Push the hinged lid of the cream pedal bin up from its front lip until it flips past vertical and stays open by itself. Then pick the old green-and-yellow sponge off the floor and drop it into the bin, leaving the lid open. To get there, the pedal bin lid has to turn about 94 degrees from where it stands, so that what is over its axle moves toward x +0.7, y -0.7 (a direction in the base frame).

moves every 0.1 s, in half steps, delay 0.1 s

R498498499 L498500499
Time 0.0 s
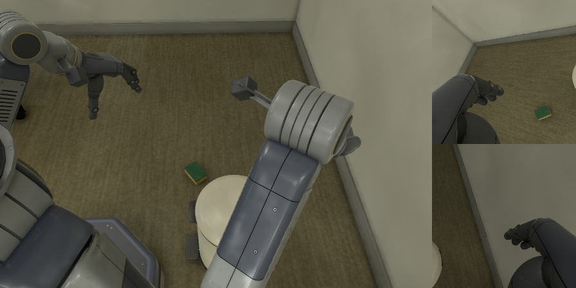C552 R538607325500600500568500574096t515488623i521606624m504606625r487607622l472604602e499609255 L445621376500600500432500427096t515512623i521394624m504394625r487393622l472396602e390628322

R481512519502504494500 L504516514
R455534549506508487500 L515540534503502499500
R437546568507510483500 L520556548503502497500
R434548571508512482500 L522560551503502497500
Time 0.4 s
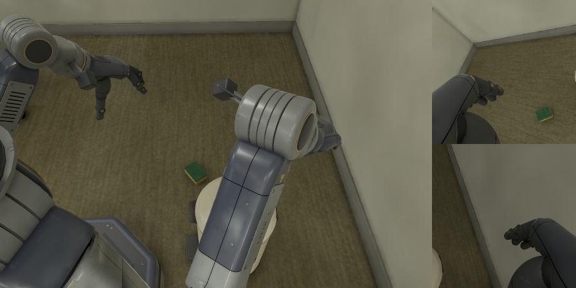C552 R533612332506600503570494571096t515488623i521606624m504606625r487607622l472604602e496613257 L447627380500600501431501427096t515512623i521394624m504394625r487393622l472396602e388629324

R434550569508512480500e447550529 L524560550503504497500
R435552568508512480500e441548528 L524560550505504497500
R433554565511514478500e428550530 L524560551505502497500
R432554563512516476500e418548529 L524560551504502495500
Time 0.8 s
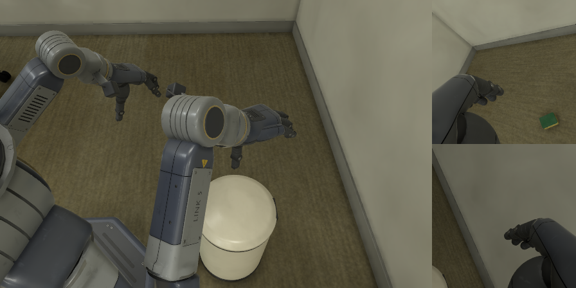C552 R519624347521598508575479563096t515488623i521606624m504606625r487607622l472604602e484625264 L453641392501600504430503429096t515512623i521394624m504394625r487393622l472396602e383633331

R433556559510516474500e413540523 L524560550504502495500
R432558556511518472500e419530517 L522560549505502497500
R434560551513518471500e441520513 L524560550505502497500
R436558543514518469500e460512515 L524560550505504497500t500499500i500501500m500501500r500501500
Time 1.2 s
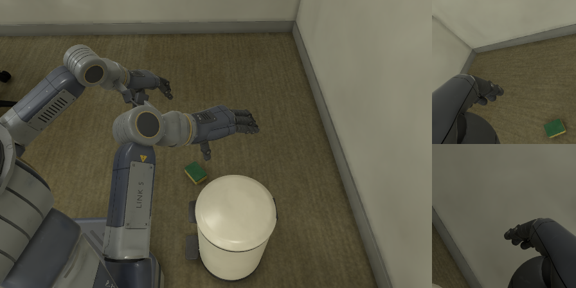C552 R505636361540591512576460550096t515488623i521606624m504606625r487607622l472604602e466633269 L458654403503600506429506430096t515512623i521394624m504394625r487393622l472396602e383634334

R440556531513518471500e465510518 L527560548505504497500t500496501i500505501m500505500r500505500l500503502
R442554524513518471500e454510521 L526560550506502495500i500506501
R448554513513518471500 L526558550504502495500t500492501i500507501m500505500r500505500l500503502
R451552501513520471500 L524558550503504497500m500505500r500505500l500504502
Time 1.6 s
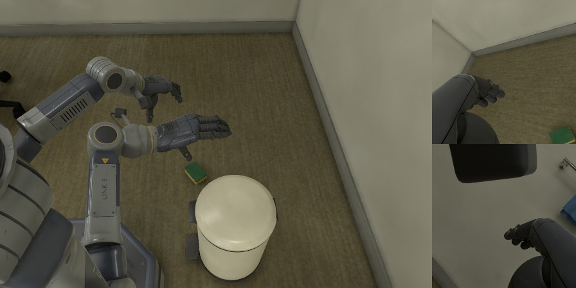C552 R493649367561578514571439535096t515488623i521606624m504606625r487607622l472604602e457636273 L464668414505600508428510432095t515509624i521400625m504398625r488398622l472398604e388633336

R456552493513520471500 L527558548505504497500t500495501i500502500m500501500l500504502
R459552485513518471500 L527560548505504497500t500487502i500507501m500504500r500503500
R462552473513518471500 L527558548506504495500t500496500i500501500m500501500
R467552466513518471500 L526558550506502495500t500489501i500505501m500504500
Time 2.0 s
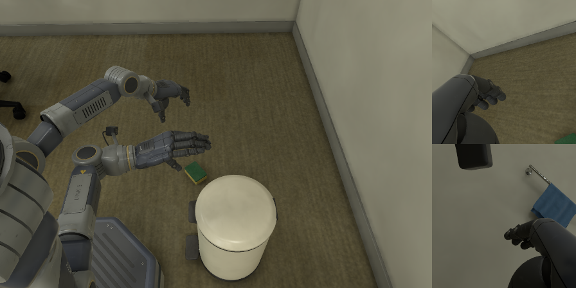C552 R484660365578561511559421518096t515488623i521606624m504606625r487607622l472604602e439637276 L469681425507599510426512434079t515498626i521406626m504402625r488402622l472402606e397631341

R470552457513518471500 L527560548505502497500t500506499i500497499m500501500
R472552449513518473500 L529558549505504497500t500507499
R479538460508514480500 L522542536
R491516482 L509516518
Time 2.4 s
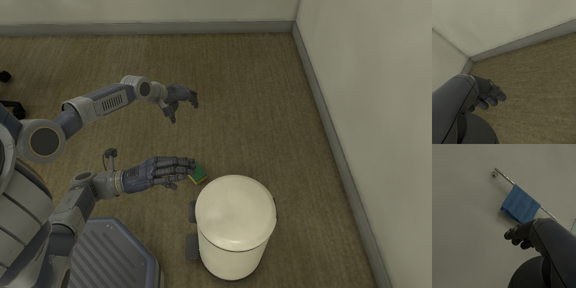C552 R478670355590542505542409503096t515488623i521606624m504606625r487607622l472604602e427634283 L474694436509599512425515436081t515500625i521404625m504404625r488402622l472402606e406628351

R497502495501502498500
hold
R501500498
hold
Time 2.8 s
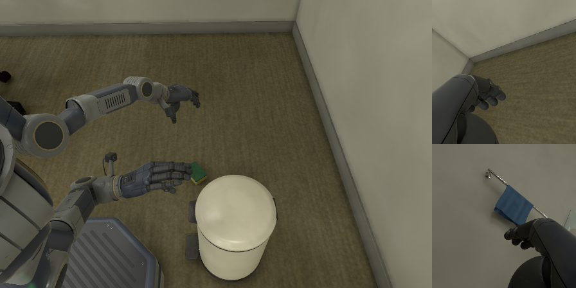C552 R477671354591540504540408502096t515488623i521606624m504606625r487607622l472604602e425634286 L475695437510599513425516436084t515503624i521404625m504404625r488402622l472402606e407627354

hold
R501498498 L501496498
hold
R501500498
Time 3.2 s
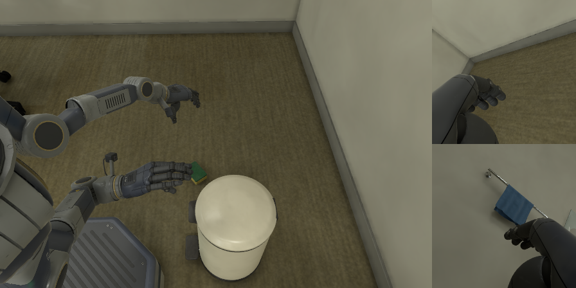C552 R477671354591540504540409502096t515488623i521606624m504606625r487607622l472604602e425634286 L475695437510599513425516436084t515503624i521404625m504404625r488402622l472402606e407627354

hold
hold
hold
R499506497e504508499 L498506499e505504497
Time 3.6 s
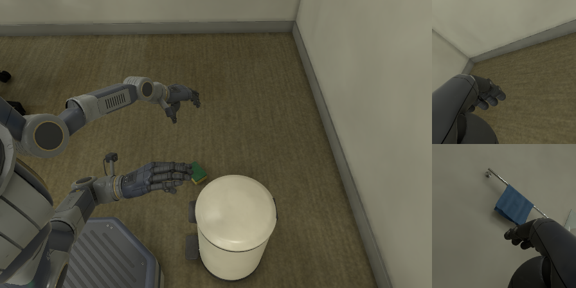C552 R477671354591540504540409502096t515488623i521606624m504606625r487607622l472604602e425634286 L475695437510599513425516436084t515503624i521404625m504404625r488402622l472402606e407627354

R499518497e504520499 L498518499e505516497
R501530498e502532501 L501530498e503530499
R500540500e499538504 L500540500e499538502
R500550500e495540509 L500548500e501542504
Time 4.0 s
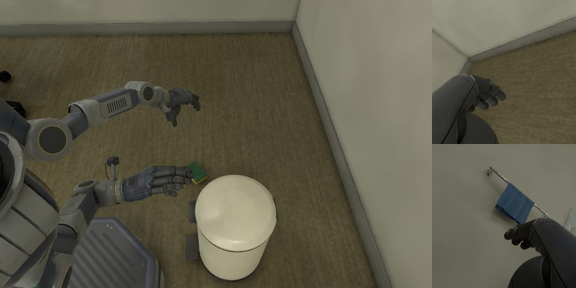C552 R478676354591540504540409502096t515488623i521606624m504606625r487607622l472604602e425638286 L475700437509599513425516436084t515503624i521404625m504404625r488402622l472402606e408630354

R498552499e495540509 L500550500e501542504
R498544499e499542504 L500544500e499542502
R500538500e502542501 L498540499e500542500
R500540500e500542500 L499538497e501540498
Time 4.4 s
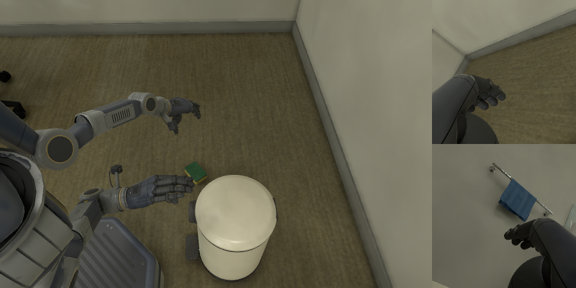C552 R477687354591540504540409502096t515488623i521606624m504606625r487607622l472604602e425647287 L475711437510599513425516436084t515503624i521404625m504404625r488402622l472402606e408639355

R500542500e500542500 L501540498e501542498
R498540499e500544500 L500540500e500542500
R501540498e501542498 L500540500e500542500
R501542498e500542500 L500540500e500542500
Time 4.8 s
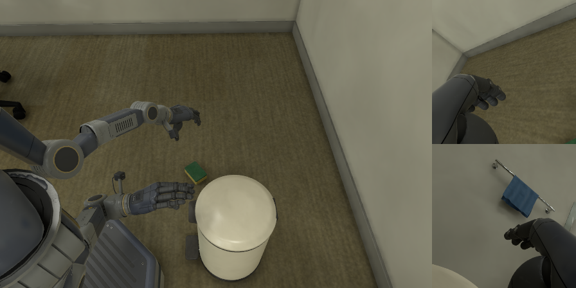C552 R477696354591540504540409502096t515488623i521606624m504606625r487607622l472604602e425656287 L475720437510599513425516436084t515503624i521404625m504404625r488402622l472402606e408649354

R500542500e499542502 L498542499e500542500
R498540499e500542500 L498540499e500542500
R498540499e501542498 L501538498e501542498
R500540500e501542498 L501538498e501542498
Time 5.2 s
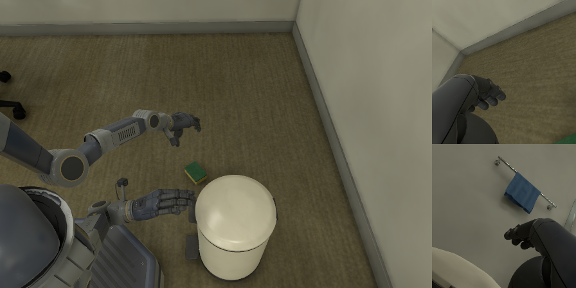C552 R477707354591540504540409502096t515488623i521606624m504606625r487607622l472604602e425668287 L475731437510599513425516436084t515503624i521404625m504404625r488402622l472402606e408660354

R500534500e502544494 L500534500e501542498
R501524498e506540489 L500526500e499538496
R501512498e504524493 L500512500e499522496
hold
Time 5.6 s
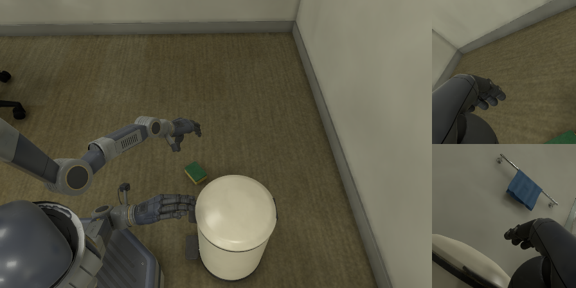C552 R478712354591540504540409502096t515488623i521606624m504606625r487607622l472604602e425675286 L475736437510599513425516436084t515503624i521404625m504404625r488402622l472402606e408667354

R498500499
hold
hold
R504500499
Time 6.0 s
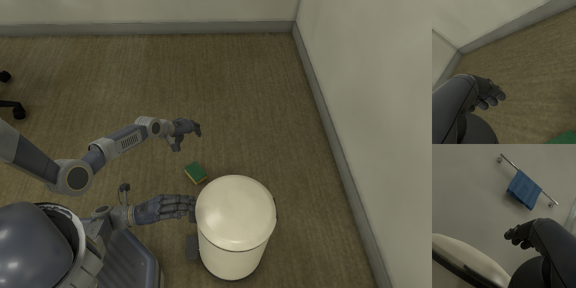C552 R477712354591540504540409502096t515488623i521606624m504606625r487607622l472604602e425675286 L475736437510599513425516436084t515503624i521404625m504404625r488402622l472402606e408668354

R523500499
R542500499
R544492499
R535482501
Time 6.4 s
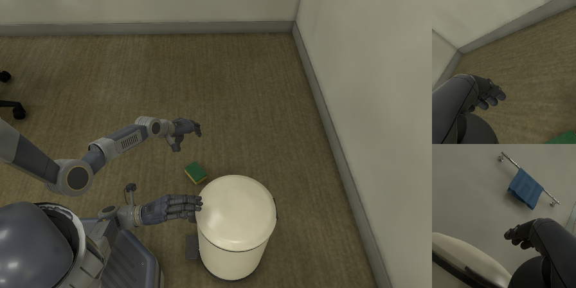C552 R484712354591540504540409502096t515488623i521606624m504606625r487607622l472604602e427676285 L475736437510599513425516436084t515503624i521404625m504404625r488402622l472402606e408668354

R521470500
R507460498
R503446499500498500500
R505432497500496500500
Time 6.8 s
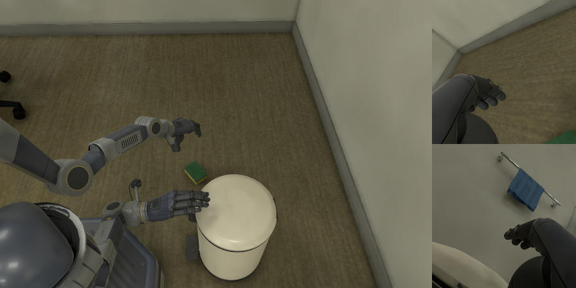C552 R487705354591541504541409502096t515487623i521606624m504606625r487607622l472604602e432677281 L475736437510599513425516436084t515503624i521404625m504404625r488402622l472402606e408668354

R515416498501492503500
R527404502501488503500t500502501e645496478
R541400504501484504500e647480487
R554404500499480504500t500504501e630468480
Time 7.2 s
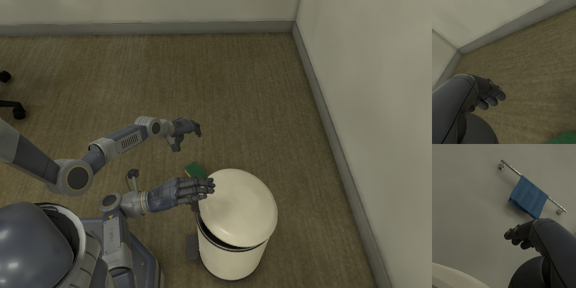C552 R492687355590543511542410505096t515486622i521606624m504606625r487607622l472604602e454678274 L475736437510599513425516436084t515503624i521404625m504404625r488402622l472402606e408668354

R564410503499476504500t500504501
R574416504499474504500
R580420504499474504500
R584424505498472506500
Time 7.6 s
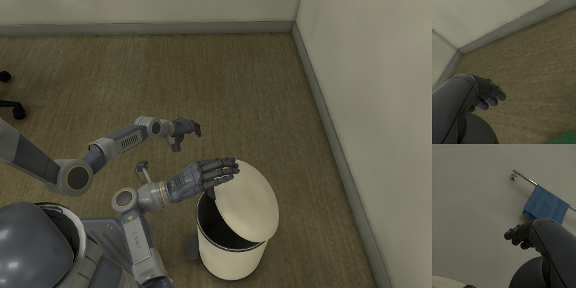C552 R508666357583547529545412516096t516488623i521606624m504606625r487607622l472604602e485666266 L475736437509599513425516436084t515503624i521404625m504404625r488402622l472402606e408668354

R588430507498472506500t499503501
R591436505499472504500
R594444507499474504500
R599452506499478504500
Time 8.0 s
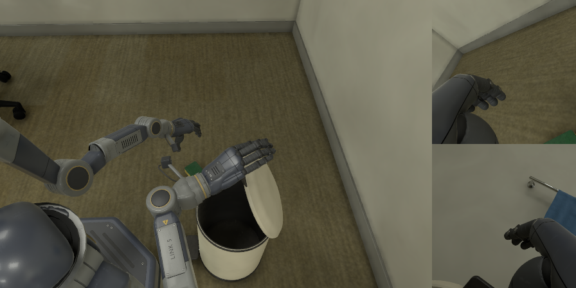C552 R525654359575551542544414526096t515488623i521606624m504606625r487607622l472604602e496654256 L475736437509599513425516436084t515503624i521404625m504404625r488402622l472402606e408668354

R597464505499484502500
R593474504500488500500t500502500
R579484504500494500500e519464491
R560492502t500501500e517474499
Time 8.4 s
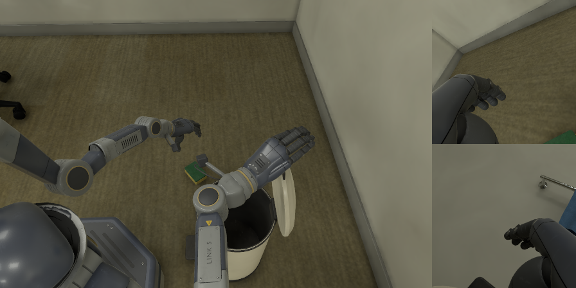C552 R546647361568553550543415532096t515490623i521606624m504606625r487607622l472604602e503641248 L475736437509599513425516436084t515503624i521404625m504404625r488402622l472402606e408668354

R544496501
R534498500t500499500
R519498500t500498500
R499498497
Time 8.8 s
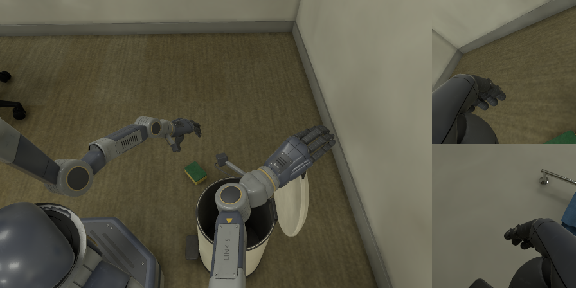C552 R555646361568553550543415532096t515489623i521606624m504606625r487607622l472604602e505637248 L475736437509599513425516436084t515503624i521404625m504404625r488402622l472402606e408668354

R459498479500508500500
R424500455500518500500e472530483
R417498436500524500500e465532477
R427498425500524500500e460528468
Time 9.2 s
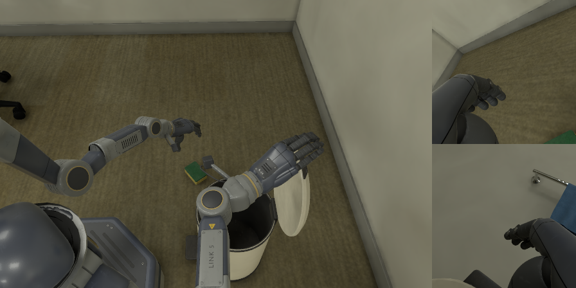C552 R545646354572553545545415528096t515488623i521606624m504606625r487607622l472604602e502640246 L475736437509599513425516436084t515503624i521404625m504404625r488402622l472402606e408668354

R441500414500524500500e454518458
R452500407500524500500e454508454
R457500405498524499500e453498450
R461500404498524499500e469476451
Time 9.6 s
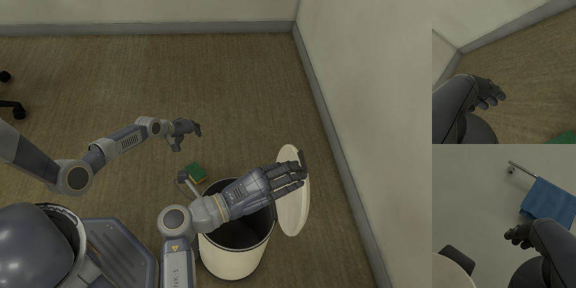C552 R533646335579553531549415519096t515488623i521606624m504606625r487607622l472604602e493644237 L475736437509599513425516436084t515503624i521404625m504404625r488402622l472402606e408668354

R462498402500524500500e499446458
R466500408499522502500e507440464
R479500441499514502500e502464480
hold
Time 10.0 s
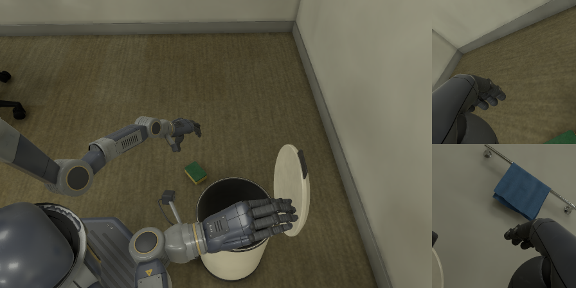C552 R526646314583553518552415511096t515488623i521606624m504606625r487607622l472604602e489633226 L475736437509599513425516436084t515503624i521404625m504404625r488402622l472402606e408668354

R497498497498502499500
R498498499
hold
hold
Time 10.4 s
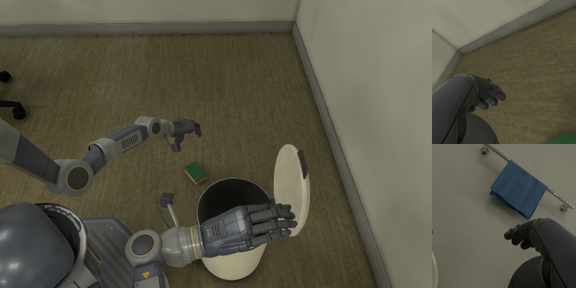C552 R526646314583553517552415511096t515488623i521606624m504606625r487607622l472604602e490633226 L475736437509599513425516436084t515503624i521404625m504404625r488402622l472402606e408668354

hold
hold
R496498501
hold
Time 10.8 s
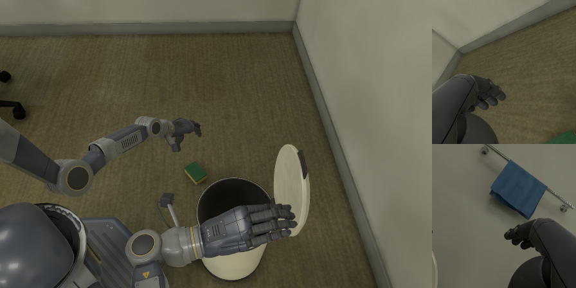C552 R526646314583553517552415511096t515488623i521606624m504606625r487607622l472604602e490634226 L475736437509599513425516436084t515503624i521404625m504404625r488402622l472402606e408668354

hold
hold
R498500499 L498502499
R498508499e500514500 L498510499e500510500
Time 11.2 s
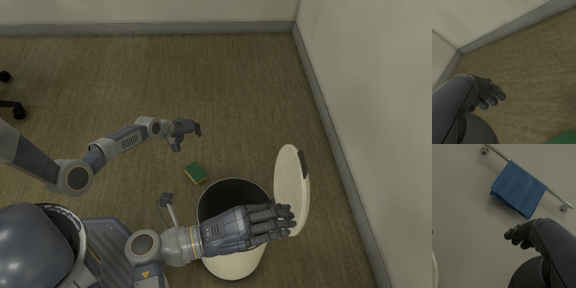C552 R526646314583553517552415511096t515488623i521606624m504606625r487607622l472604602e490634227 L475736437509599513425516436084t515503624i521404625m504404625r488402622l472402606e408668354

R500522500e500526500 L498522499e501524498
R500534500e500538500 L500534500e501536498
R498542499e499544502 L500542500e499542502
R498550499e499548502 L500552500e499542504
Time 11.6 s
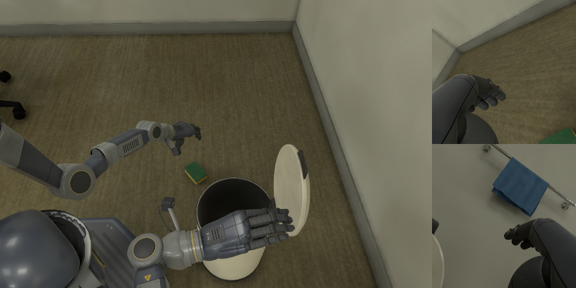C552 R526652314583553517552415511096t515488623i521606624m504606625r487607622l472604602e490638226 L475743437509599513425516436084t515503624i521404625m504404625r488402622l472402606e408672354

R498550499e499546502 L500550500e499542504
R498546499e499544502 L500546500e499542502
R498542499e501544503 L498542499e500542500
R497540501e501544503 L498540499e501542498
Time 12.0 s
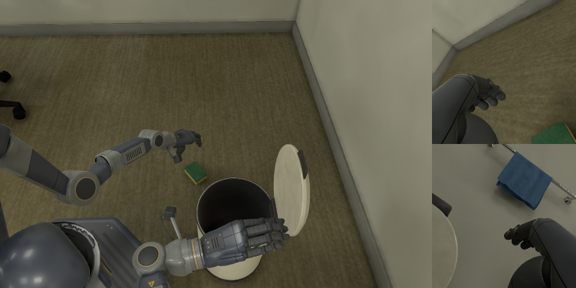C552 R526663314583553517552415511096t515488623i521606624m504606625r487607622l472604602e489648227 L475754437509599513425516436084t515503624i521404625m504404625r488402622l472402606e408682354

R497540501e501544503 L500540500e500542500
R498540499e500542500 L500540500e500542500
R498538499e500542500 L500540500e501542498
R498540499e500544500 L500540500e501542498
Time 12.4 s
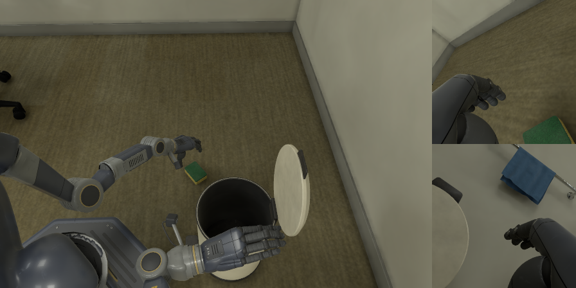C552 R526674314583553517552415511096t515488623i521606624m504606625r487607622l472604602e489660227 L475764437509599513425516436084t515503624i521404625m504404625r488402622l472402606e408694354

R498542499e499544502 L500542500e500542500
R498542499e499544502 L498542499e500542500
R498540499e499544502 L498540499e500542500
R500538500e500542500 L500538500e500542500
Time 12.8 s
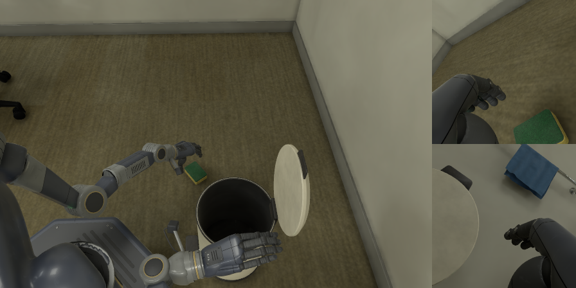C552 R525682314583553517552415511096t515488623i521606624m504606625r487607622l472604602e489667227 L475772436509599513425516436084t515503624i521404625m504404625r488402622l472402606e408701354

R500532500e502540501 L500534500e499542497
R498522499e502534501 L499524502e499536496
R498510499
L500500500
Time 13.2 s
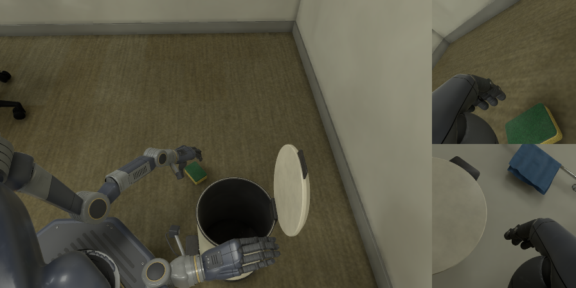C552 R526689314583553517552415511096t515488623i521606624m504606625r487607622l472604602e490676226 L475779437509599513425516436084t515503624i521404625m504404625r488402622l472402606e408710354

hold
hold
hold
L511534512502500501500
